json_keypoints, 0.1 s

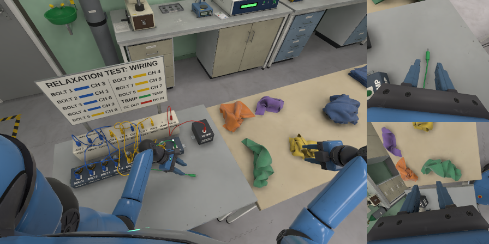R 527 -376 1125, 47 21 -86, -80 -31 -51, 40. L 419 106 921, 5 -67 -74, -100 -3 -4, 36. Base. Head 15 54. Camera 102 19 1755, 57 15 -81, 25 -97 0
{"right": {"points": [470.9, -401.2, 1228.2, 550.8, -366.2, 1140.6, 503.0, -385.1, 1109.9]}, "left": {"points": [412.6, 186.1, 1009.8, 390.5, 105.1, 919.6, 446.6, 106.6, 922.0]}, "base": [0.0, 0.0, 0.000], "head": [0.254, 0.936]}

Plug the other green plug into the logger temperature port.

{"right": {"points": [470.8, -401.4, 1228.0, 550.8, -366.5, 1140.4, 503.0, -385.3, 1109.7]}, "left": {"points": [405.3, 199.6, 985.4, 388.1, 104.4, 909.0, 444.0, 110.6, 909.4]}, "base": [-0.1, -0.1, 0.000]}
